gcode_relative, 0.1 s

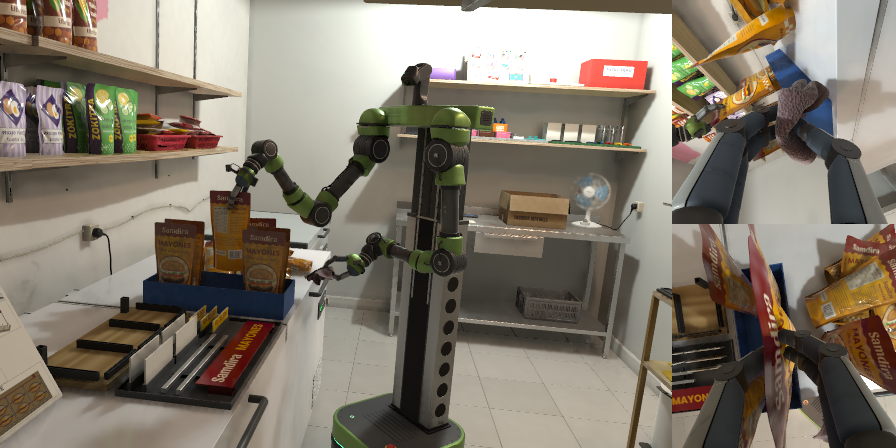R 707 -216 1197, 30 -29 -91, -69 -73 1, 0, tips 0 -8 147, 12 2 146, -12 5 148. L 352 -102 953, 94 -31 -14, 4 51 -86, 1, tips 0 12 145, 12 -6 147, -12 -5 147. Base. Camera 1457 1576 1477, -55 -82 -17, -83 55 6

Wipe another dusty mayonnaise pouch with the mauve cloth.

T1 G91 G1 X11.5 Y14.2 Z-12.1
T2 G91 G1 X0.0 Y0.0 Z0.0 A0.0 B0.0 C0.0 S0.0
